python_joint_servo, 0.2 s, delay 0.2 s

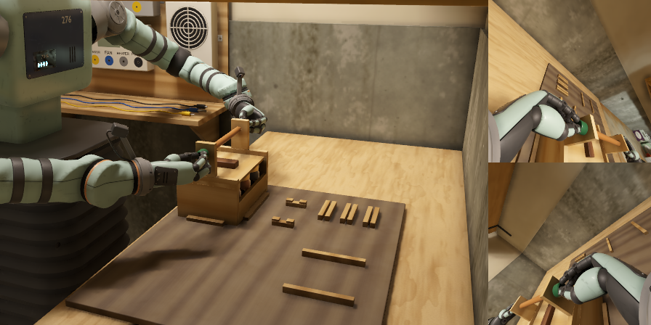R joints 32 58 -54 110 57 8 92, 464 -88 957, 1 100 0, 99 -1 -17, 1, tips 13 32 104, 20 46 106, 5 45 104. L joints 19 62 -32 108 131 -23 46, 465 169 957, 0 -100 0, -91 0 42, 1, tips 12 -32 105, 20 -45 105, 6 -46 105. Torso joints 269. Base. Camera 863 -923 1272, -33 89 -33, 94 34 0
right.servo_j([0.560, 1.019, -0.943, 1.913, 0.998, 0.137, 1.607])
right.gripper.move(0.001)
right.move_thumb(0.013, 0.032, 0.104)
right.move_index(0.020, 0.046, 0.106)
right.move_middle(0.005, 0.045, 0.104)
left.servo_j([0.331, 1.078, -0.566, 1.881, 2.286, -0.405, 0.799])
left.gripper.move(0.001)
left.move_thumb(0.012, -0.032, 0.105)
left.move_index(0.020, -0.045, 0.105)
left.move_middle(0.006, -0.046, 0.105)
torso.move(0.269)
base.move(0.000, 0.000, 0.000)

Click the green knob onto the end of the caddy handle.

right.servo_j([0.533, 0.966, -0.900, 1.916, 1.013, 0.079, 1.584])
right.gripper.move(0.003)
right.move_index(0.019, 0.047, 0.106)
right.move_middle(0.005, 0.049, 0.107)
left.servo_j([0.359, 1.076, -0.610, 1.899, 2.248, -0.364, 0.819])
left.gripper.move(0.002)
left.move_index(0.020, -0.047, 0.106)
left.move_middle(0.005, -0.047, 0.105)
